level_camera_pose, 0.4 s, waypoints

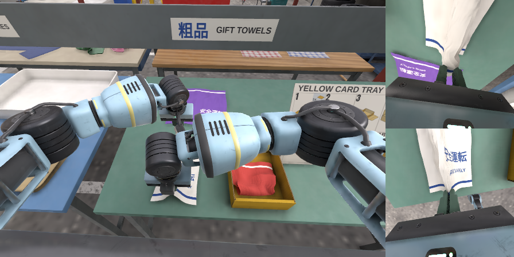R -60 504 216, 0 99 10, 100 1 -3, 3. L -55 502 463, 0 97 25, -100 -1 2, 13. Base. Camera 1396, 0 75 67, 100 0 0
R485626304500599510600501497003 L486625366500597525400499502013 B500500500

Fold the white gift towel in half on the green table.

R481618303500599510600500497006 L482617365500597525400499502007
